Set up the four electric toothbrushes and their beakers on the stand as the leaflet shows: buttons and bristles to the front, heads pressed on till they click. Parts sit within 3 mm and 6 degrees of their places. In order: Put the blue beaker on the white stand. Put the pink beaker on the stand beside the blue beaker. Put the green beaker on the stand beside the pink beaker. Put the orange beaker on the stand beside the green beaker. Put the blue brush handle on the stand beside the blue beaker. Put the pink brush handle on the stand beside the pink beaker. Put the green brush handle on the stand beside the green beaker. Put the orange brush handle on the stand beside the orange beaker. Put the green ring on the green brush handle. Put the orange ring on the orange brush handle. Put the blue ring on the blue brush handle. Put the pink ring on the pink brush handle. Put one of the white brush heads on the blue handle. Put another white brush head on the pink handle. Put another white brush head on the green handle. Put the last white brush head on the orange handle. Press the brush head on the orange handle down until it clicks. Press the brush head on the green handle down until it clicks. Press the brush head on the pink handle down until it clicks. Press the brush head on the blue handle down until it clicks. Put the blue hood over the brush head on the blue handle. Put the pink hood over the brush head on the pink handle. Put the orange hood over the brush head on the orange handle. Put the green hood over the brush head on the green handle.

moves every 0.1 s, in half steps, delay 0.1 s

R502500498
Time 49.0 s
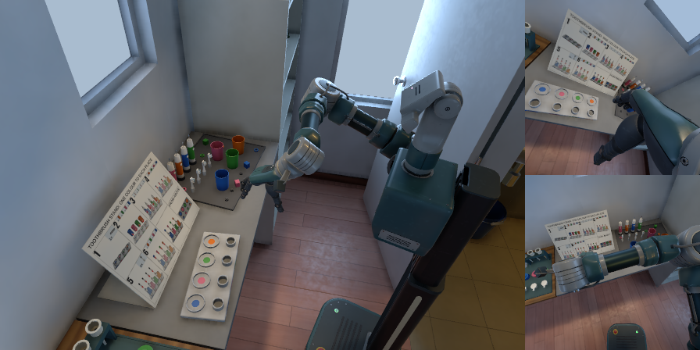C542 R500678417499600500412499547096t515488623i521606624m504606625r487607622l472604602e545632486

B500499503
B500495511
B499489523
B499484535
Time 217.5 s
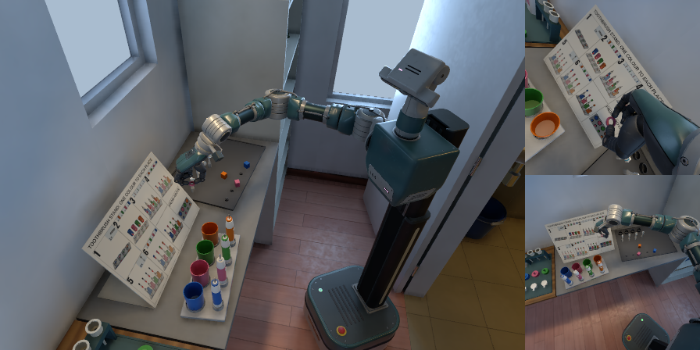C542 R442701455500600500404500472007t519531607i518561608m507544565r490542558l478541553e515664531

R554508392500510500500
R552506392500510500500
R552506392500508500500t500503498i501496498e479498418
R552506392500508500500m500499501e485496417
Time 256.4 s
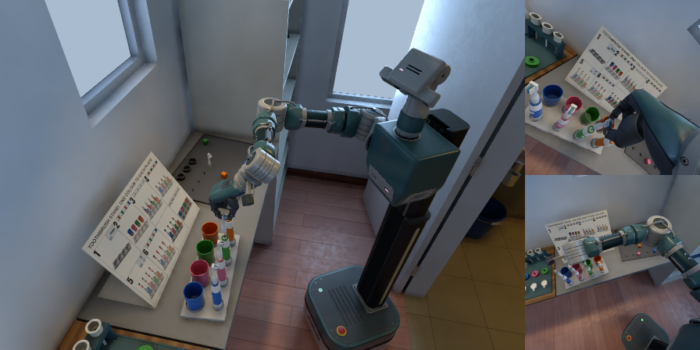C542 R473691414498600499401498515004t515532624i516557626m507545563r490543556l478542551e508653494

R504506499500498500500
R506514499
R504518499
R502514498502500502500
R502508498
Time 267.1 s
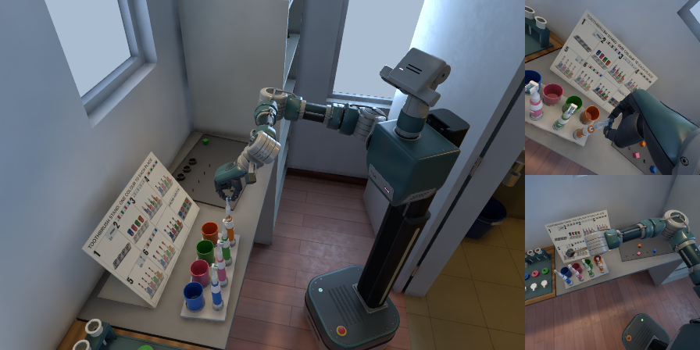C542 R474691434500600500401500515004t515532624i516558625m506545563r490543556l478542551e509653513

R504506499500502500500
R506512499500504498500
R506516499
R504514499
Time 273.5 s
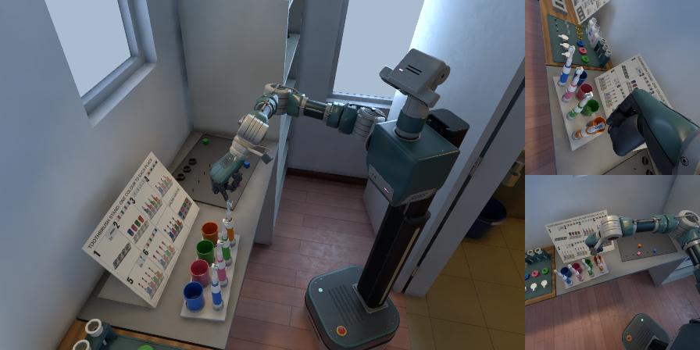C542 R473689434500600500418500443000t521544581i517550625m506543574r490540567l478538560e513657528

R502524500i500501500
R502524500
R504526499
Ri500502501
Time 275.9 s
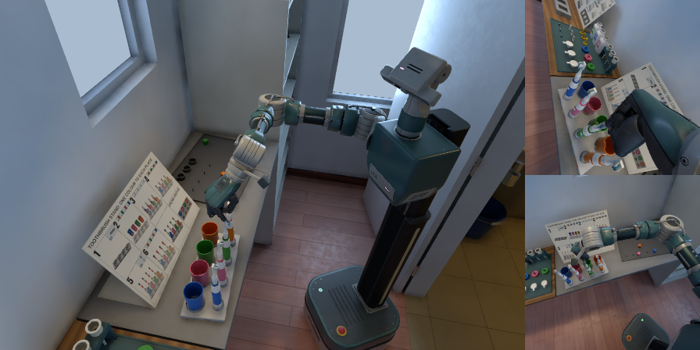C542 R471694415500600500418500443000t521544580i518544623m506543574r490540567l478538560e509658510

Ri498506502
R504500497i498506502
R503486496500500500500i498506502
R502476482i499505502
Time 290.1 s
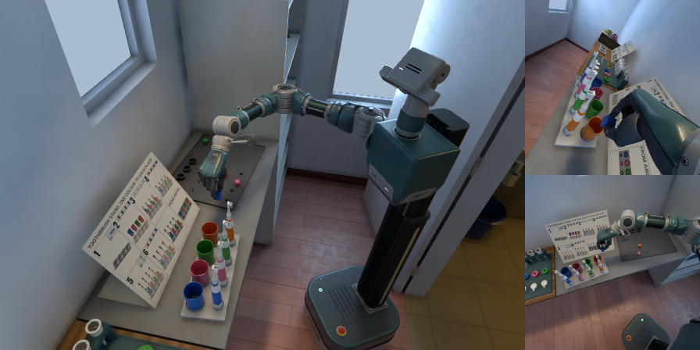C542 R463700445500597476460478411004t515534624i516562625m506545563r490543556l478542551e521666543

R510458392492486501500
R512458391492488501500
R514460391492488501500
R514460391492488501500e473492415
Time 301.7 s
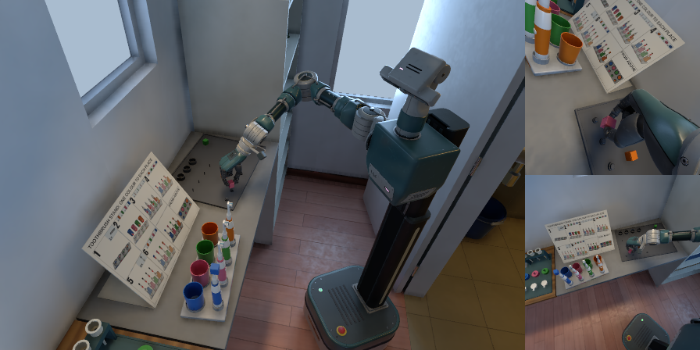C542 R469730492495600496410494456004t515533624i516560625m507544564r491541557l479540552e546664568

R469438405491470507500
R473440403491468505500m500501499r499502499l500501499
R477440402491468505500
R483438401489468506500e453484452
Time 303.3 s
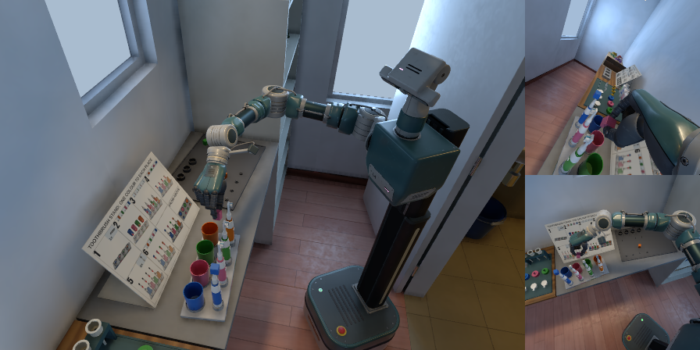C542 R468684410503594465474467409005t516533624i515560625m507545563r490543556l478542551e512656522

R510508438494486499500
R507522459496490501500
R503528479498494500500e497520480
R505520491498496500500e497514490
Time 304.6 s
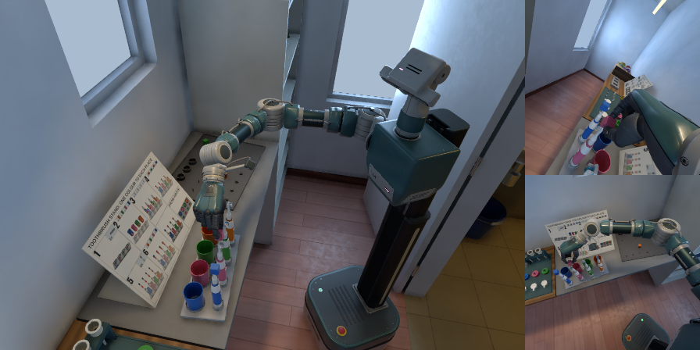C542 R470690398508592462484464408005t516533624i515560625m507545563r490543556l478542551e508662510

R503508494
R509504489
R508500487
R510498487504500501500
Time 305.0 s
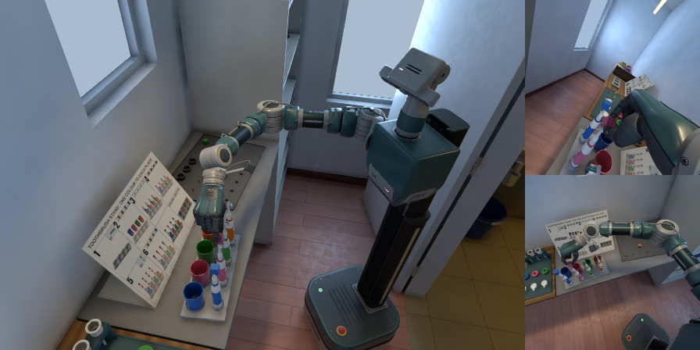C542 R470692396509592462484464408005t516533624i515560625m507545563r490543556l478542551e508664509

R509498489508500503500
R511500489519500506500t501519493
R509500489527500506500
R507504489531500508500
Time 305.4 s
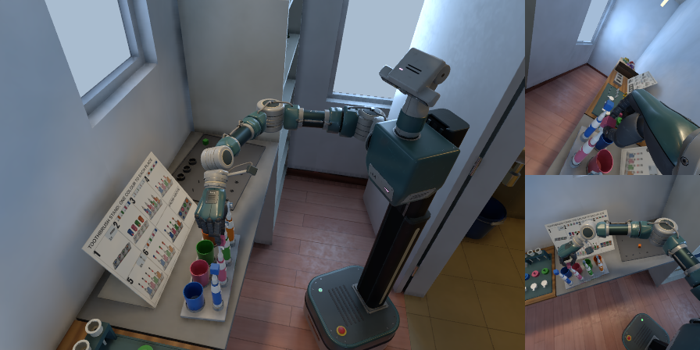C542 R472692395506595471485472405005t516533624i515560625m507545563r490543556l478542551e508661506

R503508492533500508500
R503512494534500510500
R501512494531500508500e506462451
R502512498521500505500e503478465
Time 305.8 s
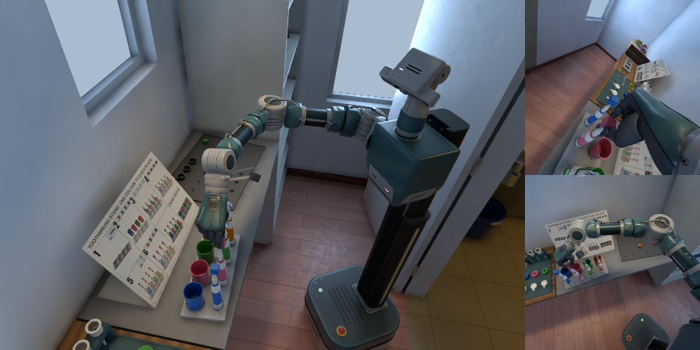C542 R472695394501600493486493401005t516533624i515561625m507545563r490543556l478542551e508653497

R500510500510500503500
R501510504
R500508502
hold
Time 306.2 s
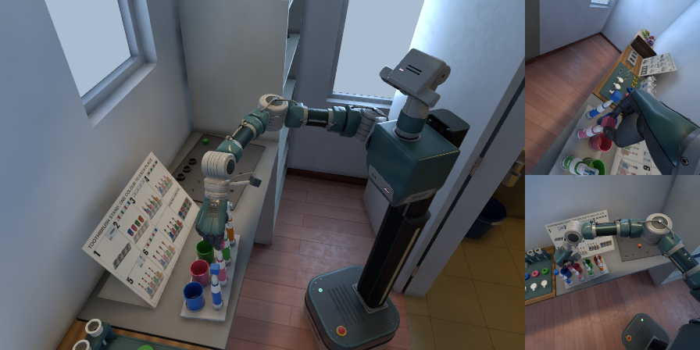C542 R471697395499600500486500401005t516533624i515561625m507545563r490543556l478542551e509650493

hold
hold
hold
Rt500514495i502486495
Rt500505499i501495499
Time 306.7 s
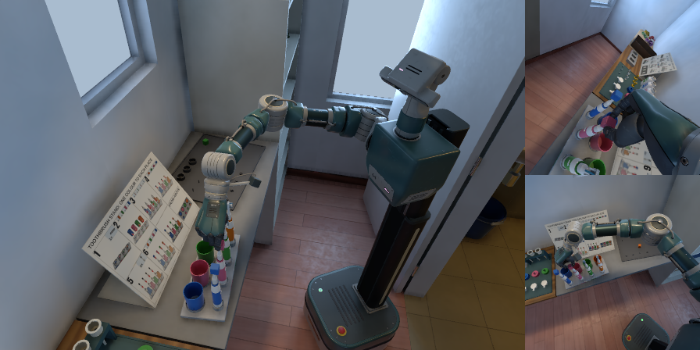C542 R471697394499600500486500401005t516533624i515561625m507545563r490543556l478542551e509650493

Rt500499500i500501500
Ri500501500
Rt501499500i500502500
Rt501498500i500502500
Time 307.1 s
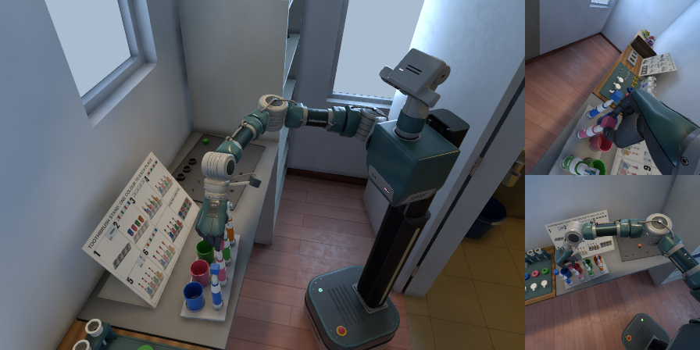C542 R471697394499600500486500401008t516531624i515563626m507545563r490543556l478542551e509650493

Rt500495500i500504500m500500502r500499501l500499501
Rr500499502
Rt499497500m500499507r500498506l501498505
Rm500500506r500499504l501499504
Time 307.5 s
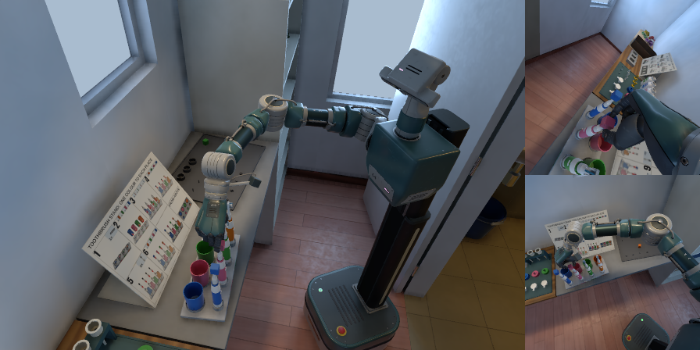C542 R471697394499600500486500401014t516526624i515567626m507545564r490542557l478541552e509650493

R504496499t499498500i499502500m500500503l501498504
R504480499t500497500i500504500m500500502r500498503l500500504
R504462501t500497500i500503500m500500502r500498503
R500458516500502500500r500499503l501500502
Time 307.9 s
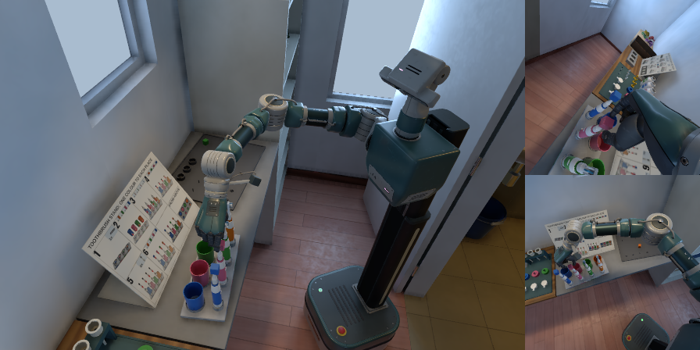C542 R471695395499600500486500401018t515524624i515570626m507544570r490540563l478539558e509650493

R497466537500504500500m499500502l501500501
R488486564500506500500m499500502r500501501e501494554
R481506583500508500500r500501501e504502572
R474526596500510500500m500500502r500501501e504514578
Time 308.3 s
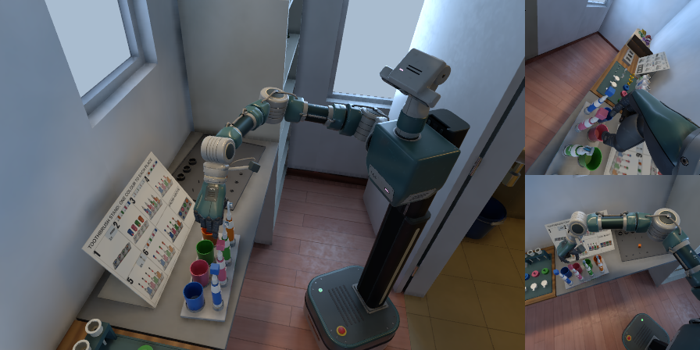C542 R469690404499600500483500401019t515523624i515571626m506544572r490540565l479539559e509647499

R471534601500510500500e506524578
R469538603500510500500r500500501e510526577
R467538603500512500500m500500501e514524573
R469540603502514500500e517522568
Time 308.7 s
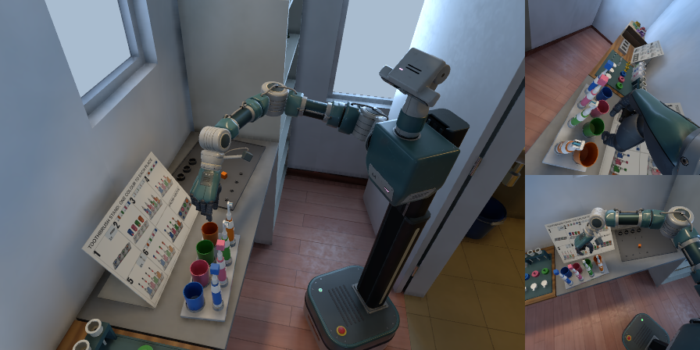C542 R462697425499600500476499403020t515523624i515571626m506544574r490540566l479539559e511650516

R472540605502514500500e521522568
R476540604500512500500
R478538606500512500500
R484540605500514500500
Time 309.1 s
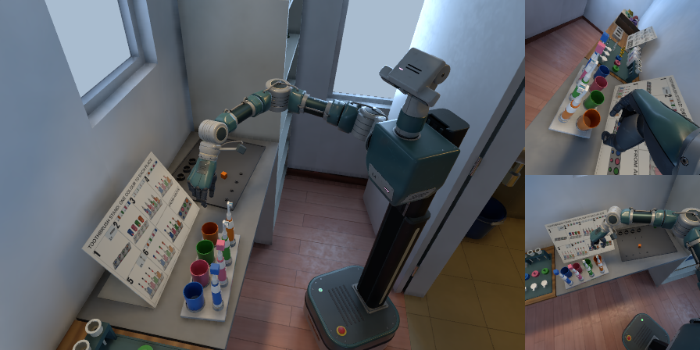C542 R456705447499600500467500406019t515523624i515571626m506544574r490540566l479539559e515655531

R488540607500514500500e532516560
R496542607502514500500
R502540607502514500500
R508542606500514500500
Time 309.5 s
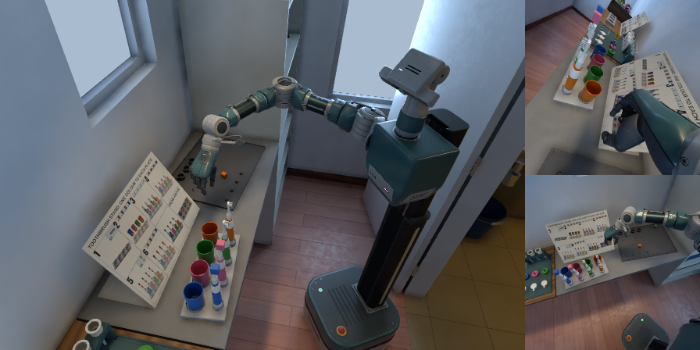C542 R453714469499600501458500409019t515523624i515571626m506544574r490540566l479539559e522659544

R514542605500512500500
R518544607500512500500
R522544604500512500500
R524542604500512500500e555508549
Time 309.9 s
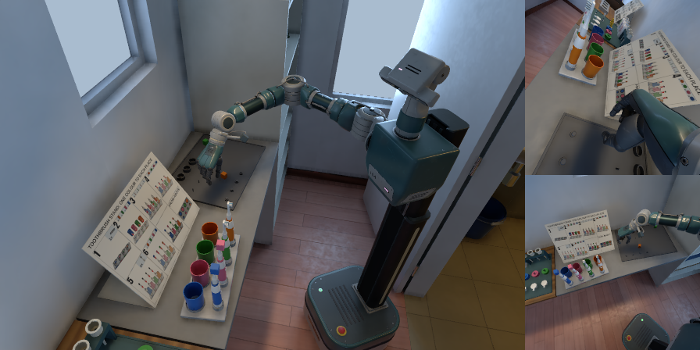C542 R455723491499600500450500414019t515523624i515571626m506544574r490540566l479539559e532663557

R524540602502512500500e548504540
R521540596502510500500
R517538584500508500500
R511532569500506500500
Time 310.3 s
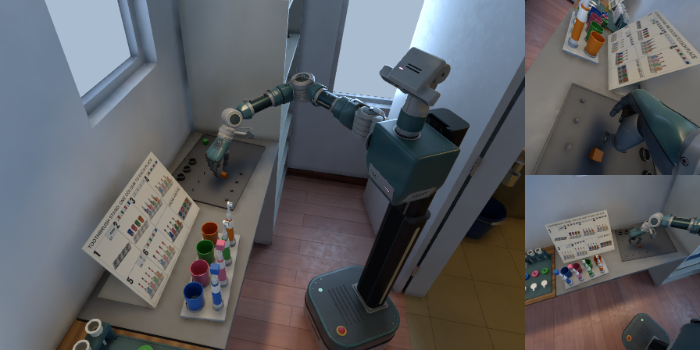C542 R459732512499600501443500418019t515523624i515571626m506544574r490540566l479539559e543664566

R507528554500506500500
R505524536
R503520522
R503512510502502500500
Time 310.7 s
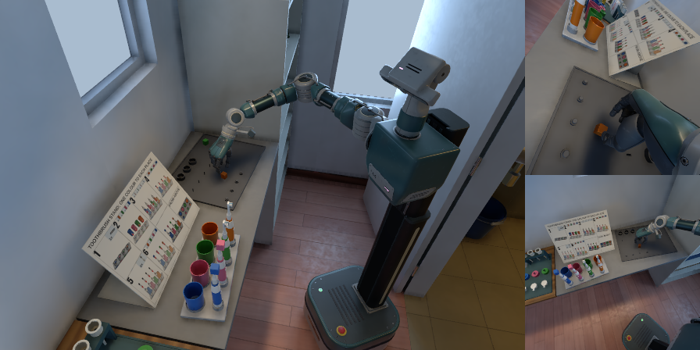C542 R460738522500600500441500420019t515523624i515571626m506544574r490540566l479539559e547666569

R503506504
hold
hold
hold
R502508498
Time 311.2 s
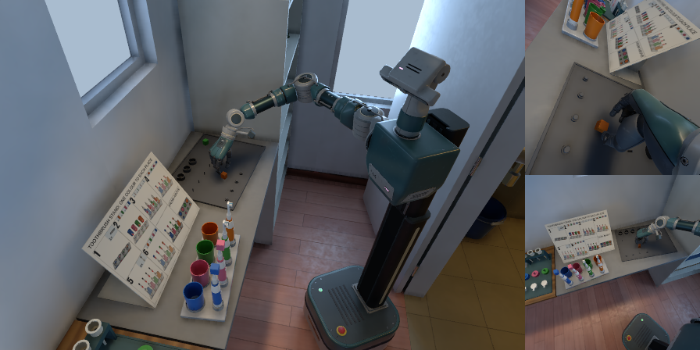C542 R460739523500600501440501420019t515523624i515571626m506544574r490540566l479539559e547666569

R502516500
R504524499
R504524497t500502500i500496500
R504524497t500505500i500494500
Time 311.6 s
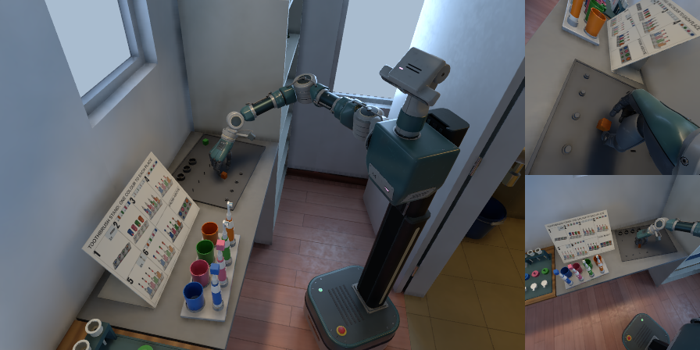C542 R460743523500600501440501420019t515523624i515571626m506544574r490540566l479539559e546667568

R502520498i500494500
R502512500t500504500i500494500
Rt500504500i500494500
Ri500493500
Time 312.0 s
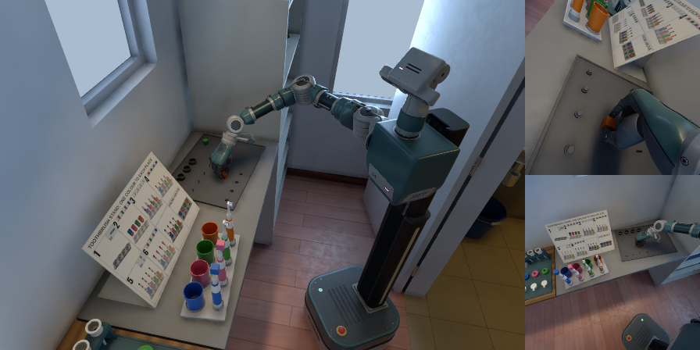C542 R460747523500600501440501420010t515528624i516563626m506544574r490540566l479539559e545668568

Rt500504500i501493500
Rt500503499i501495498
Rt501511497i502489496m500500498r500501498l500500498
Rt502519494i503483493m500500497r500500497
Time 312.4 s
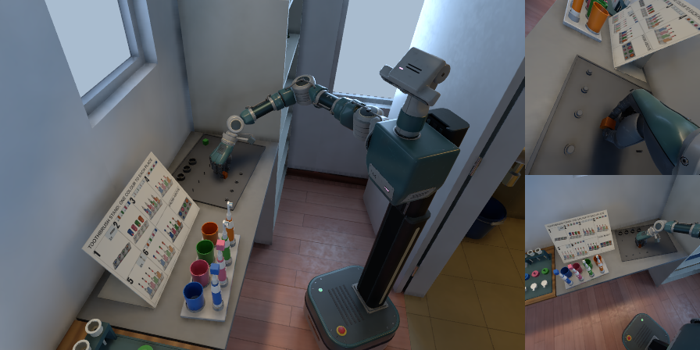C542 R460747523500600501440501420007t515529624i516559626m506544574r490540566l479539559e545668568

Rt502521493i503481492m500500497r500500497l501500497
Ri503480492m500500497r500500497
Rm500500497r500500497l501501498
R504496497m500500497r500500497l500500498
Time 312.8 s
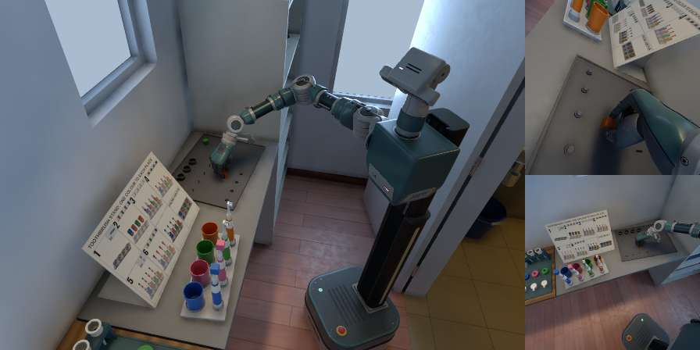C542 R460747523500600501440501420006t516531624i516558626m506544571r490540562l479539556e545668568

R503482492498500500500m500500497r500500497l500500498
R506464483498498500500
R509450462496494501500m500500497r500501497l500501498
R512446442494492501500
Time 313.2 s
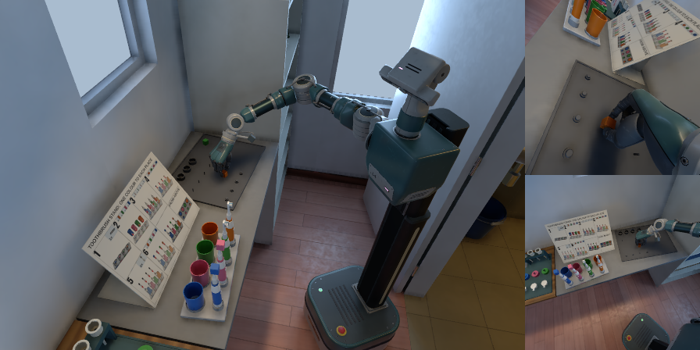C542 R460742521500600500441500420005t516531624i516559626m506544567r490540559l479540554e546667568

R514442421490488503500m500500497l500501498
R516440411488486504500e489488495
R518438407488484502500m500501498r499501499l500501499
R516438407488484502500
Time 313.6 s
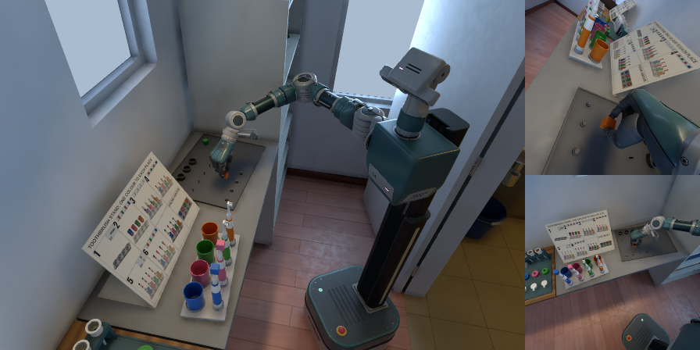C542 R462731505498600493448493415006t516531624i516559626m506544564r490541557l478541552e545666568

R516440409486484502500
R518440409486484502500m500500499r500502499
R518440409486484500500
R516440407486482500500
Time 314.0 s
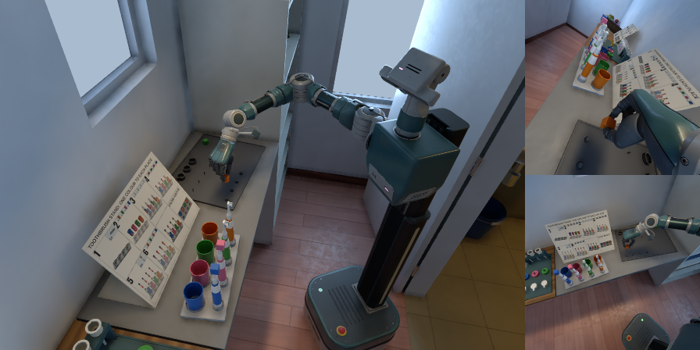C542 R466718486498599484458485411006t516531624i516559626m506545563r490543556l478542551e541664565

R516440407484482500500e464490473
R516438407484484500500
R516438407486484500500
R516440409488484498500
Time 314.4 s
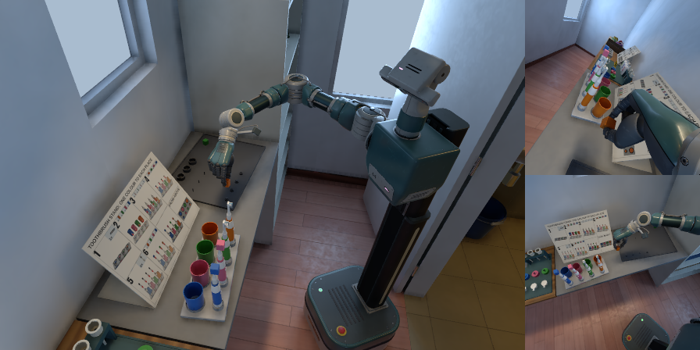C542 R469704465502596473470474408006t516531624i516559626m506545563r490543556l478542551e532662557

R514444411488484498500
R515446415488486500500
R514450423490488499500e468490460
R513456434492492499500e471486462
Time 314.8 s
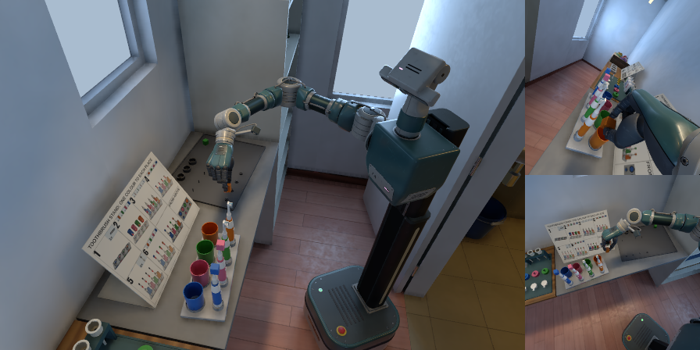C542 R471695449506594466478468408006t516531624i516559626m506545563r490543556l478542551e526662551

R511466444494494499500e478490469
R510480454496494499500e482500474
R508488467496496501500e487502481
R505498477e495502491
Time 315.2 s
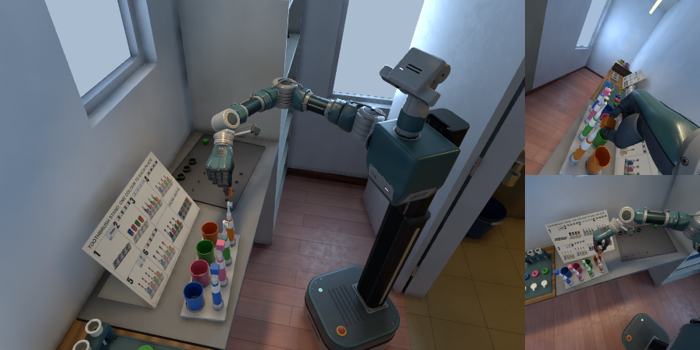C542 R473689438509592463482465408006t516531624i516559626m506545563r490543556l478542551e522659544

R504502487498500500500
hold
R504500497
hold
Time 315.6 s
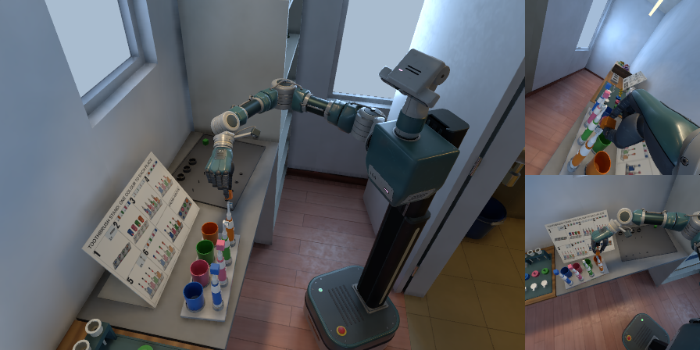C542 R473689436509592462483464408006t516531624i516559626m506545563r490543556l478542551e521659542

hold
hold
R502508500500498502500
R502514500
R503514496
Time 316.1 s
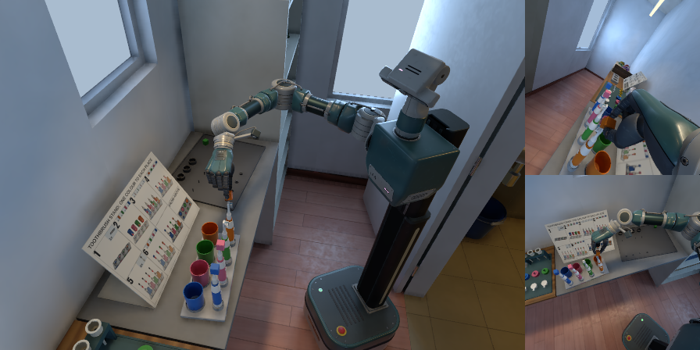C542 R473690436508592462484464408006t516531624i516559626m506545563r490543556l478542551e521660542

R505508493
R509504489t503520493
R508500487
R508498487504500501500
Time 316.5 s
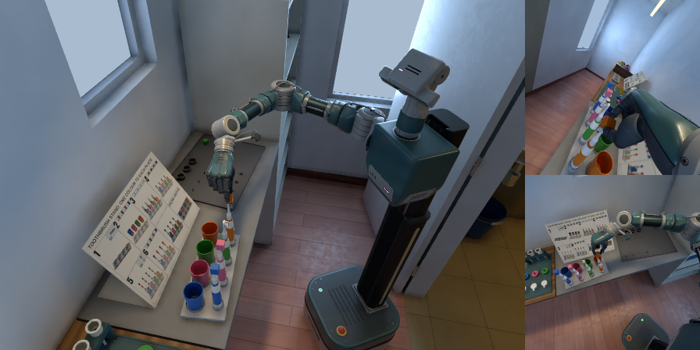C542 R474692435508592462484464408006t516531624i516559626m506545563r490543556l478542551e520661542

R508498487508500503500
R510500487519500506500
R509502489527500506500
R507504491531500508500
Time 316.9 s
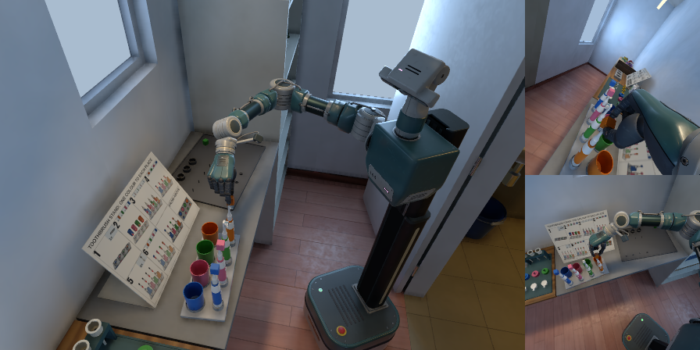C542 R475692433506595470485472405006t516531624i516559626m506545563r490543556l478542551e519658539

R505508491533500508500e488458467
R503512494533500508500e487458463
R501514494533500508500
R500514498523500507500
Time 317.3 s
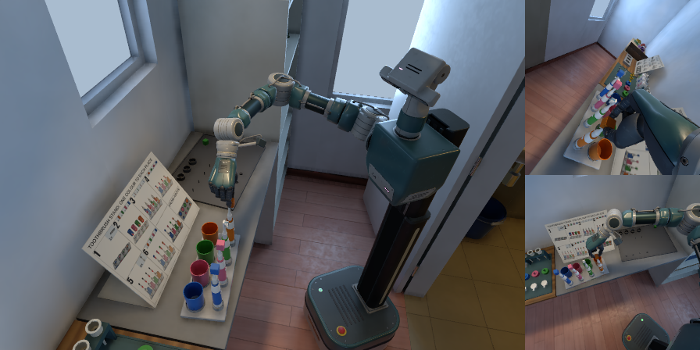C542 R475695432500600496486496401006t516531624i516559626m506545563r490543556l478542551e516648531

R500512500
R501508504
R502506502
R502502498
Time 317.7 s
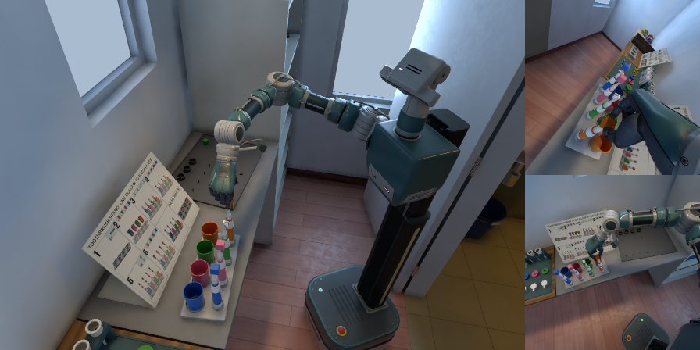C542 R474697433498600500486500401006t516531624i516559626m506545563r490543556l478542551e515648530

hold
hold
hold
Rt502515496i502485495
Rt501505499i501495499
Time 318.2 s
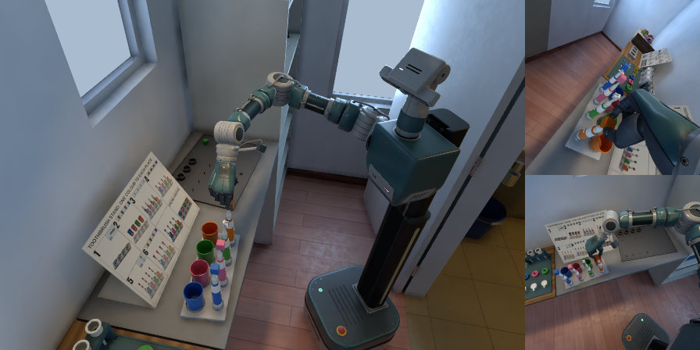C542 R474697433498600500486500401006t516531624i516559626m506545563r490543556l478542551e515648530

Rt500499500i500501500
Rt500499500
Rt500498500i500501500
Rt500498500i500502500
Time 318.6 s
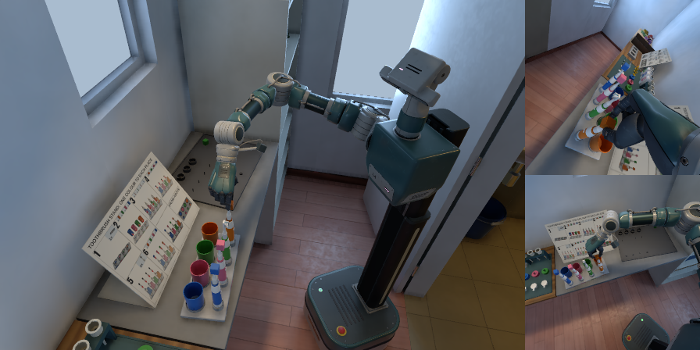C542 R474697433498600500486500401009t516529624i516561626m506545562r490543556l478542551e515648530

Rt500495499i500507499m500500502r500499501l500499501
Rt499495500i499507499r500499502l500499504
Rt499498500m500499507r500498506l500499503
Rt499501500i499501500m500500506r500499504l501499505
